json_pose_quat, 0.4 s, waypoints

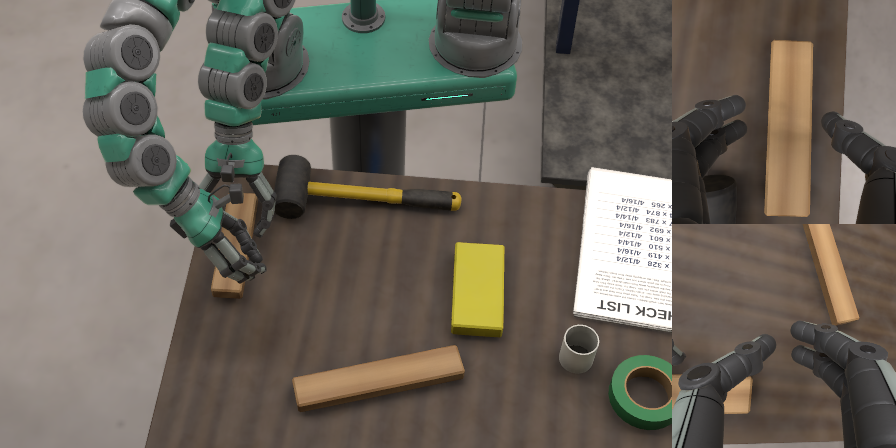R 658 -247 142, 27 57 -78, 96 -10 26, 12, tips 0 -15 146, 12 14 146, -12 14 146. L 533 -274 73, 50 -10 -86, -20 -98 -1, 63, tips 0 41 146, 12 -40 146, -12 -40 146. Camera 1566 -162 1499, -58 3 -82, 10 99 -4
{"right": {"position": [0.658, -0.247, 0.142], "rotation": [0.113, -0.672, -0.662, -0.312], "gripper": 0.012, "thumb": [0.000, -0.015, 0.146], "index": [0.012, 0.014, 0.146], "middle": [-0.012, 0.014, 0.146]}, "left": {"position": [0.533, -0.274, 0.073], "rotation": [0.024, 0.960, -0.097, 0.263], "gripper": 0.063, "thumb": [0.000, 0.041, 0.146], "index": [0.012, -0.040, 0.146], "middle": [-0.012, -0.040, 0.146]}}

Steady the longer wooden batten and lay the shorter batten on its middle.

{"right": {"rotation": [0.113, -0.672, -0.662, -0.313], "gripper": 0.011, "thumb": [0.000, -0.015, 0.145], "index": [0.012, 0.013, 0.146], "middle": [-0.012, 0.013, 0.146]}, "left": {"position": [0.527, -0.281, 0.064], "rotation": [0.023, 0.960, -0.095, 0.261], "index": [0.012, -0.040, 0.147], "middle": [-0.012, -0.040, 0.147]}}
